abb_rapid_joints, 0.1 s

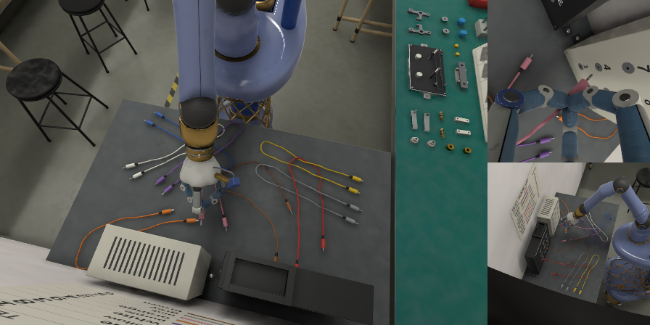R joints 2 27 7 120 -27 -1 82, 586 45 154, 55 9 -83, 53 -81 26, 0, tips 0 -8 133, 5 3 130, -8 6 133. Torso joints 573. Base. Camera 727 165 809, -39 -7 -92, -22 98 2
MoveAbsJ [2.4,27.1,6.8,120.5,-27.2,-0.9,82.5], vmax, fine, tool0;
g_MoveTo 0.4;
Set_thumb [0.0,-8.3,133.2];
Set_index [5.5,3.4,130.2];
Set_middle [-7.6,6.2,133.5];
Set_torso [573.3];
Set_base [0.0,0.0,0.0];

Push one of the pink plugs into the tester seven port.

MoveAbsJ [-15.3,25.4,-10.2,119.4,-19.8,1.5,88.8], vmax, fine, tool0;
g_MoveTo 2.7;
Set_thumb [0.0,6.7,121.2];
Set_index [-8.5,-5.6,117.2];
Set_middle [11.4,-6.8,115.5];
Set_base [0.1,0.0,0.0];
